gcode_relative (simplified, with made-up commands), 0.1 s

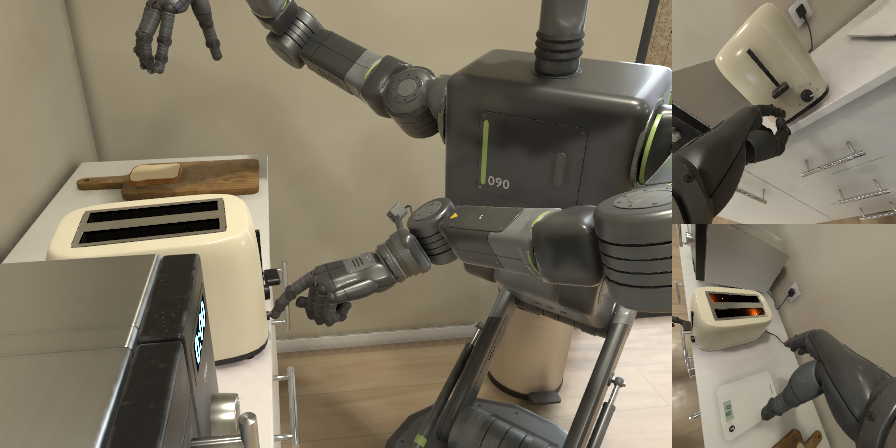R 328 -483 348, 0 0 -100, 100 0 0, 96, tips 15 -12 123, 21 106 124, 4 106 125, -13 107 122, -28 104 102. L 399 -165 18, 29 -24 -93, -72 58 -37, 0, tips 33 -78 95, 29 -110 121, 5 -40 64, -10 -37 58, -22 -37 54. Camera 893 264 518, -70 -56 -46, -62 78 -1

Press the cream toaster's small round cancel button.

T2 G91 G1 X0.4 Y-0.9 Z-0.2
